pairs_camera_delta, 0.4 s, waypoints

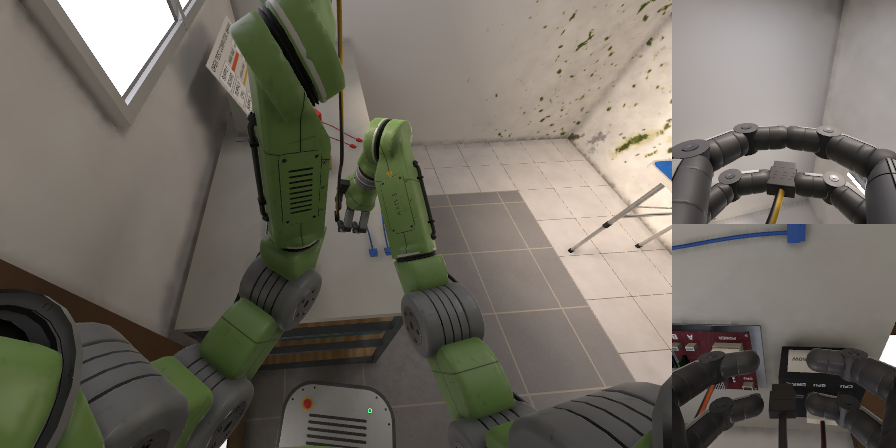R 23 -15 692, -28 52 81, 9 85 -52, 31, tips 18 -24 130, 18 24 130, -18 23 130, -18 -23 130. L -26 -370 300, 4 -95 32, -1 -32 -95, 0, tips 18 6 129, 18 -3 129, -18 -16 129, -18 14 127. Base. Camera 1586, 0 -58 -81

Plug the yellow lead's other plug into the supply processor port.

R: position x=-5 y=-1 z=+0 rotation rx=+0.1 ry=-0.1 rz=+0.1 grip=+1 thumb thumb_x=+0 thumb_y=+0 thumb_z=+0 index index_x=+0 index_y=+1 index_z=+0 middle middle_x=+0 middle_y=+1 middle_z=+0 ring ring_x=+0 ring_y=-1 ring_z=+0 | L: position x=+0 y=+0 z=-1 rotation rx=+0.0 ry=-0.1 rz=-0.4 thumb thumb_x=+0 thumb_y=-17 thumb_z=-14 index index_x=+0 index_y=+26 index_z=-23 middle middle_x=+0 middle_y=+27 middle_z=-19 ring ring_x=+0 ring_y=-25 ring_z=-16 | base forward=+0 left=+0 turn_left=+0.0
